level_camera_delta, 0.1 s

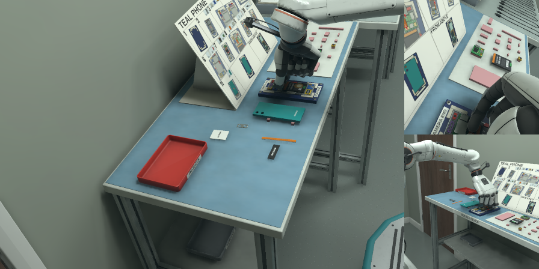R 138 696 1048, -25 97 -8, 49 19 85, 0, tips 25 53 155, 27 79 157, 9 64 89, -15 61 79, -31 60 72. Base. Camera 710, -9 63 77, 99 15 0

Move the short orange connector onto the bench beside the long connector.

R499500500500500500500t502511494i501490495m500500500r500501500l501499501 B500500500
